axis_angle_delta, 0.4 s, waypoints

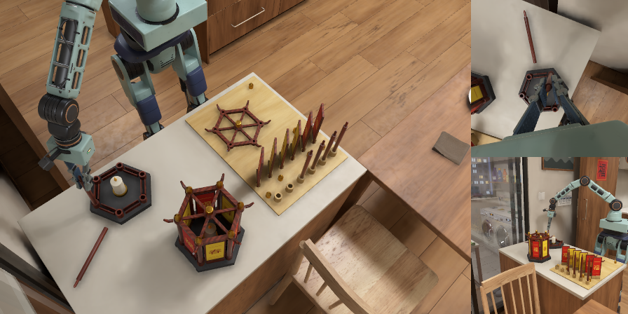R 383 -525 173, 10 -14 -99, -82 -57 0, 13. Base. Camera 1036 -583 1190, -37 37 -85, 66 75 4

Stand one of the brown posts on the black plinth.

position: 0.0 0.0 0.0; rotation: -0.09 0.46 0.88 0.8; gripper: 3.4
base: 0.0 0.0 0.0
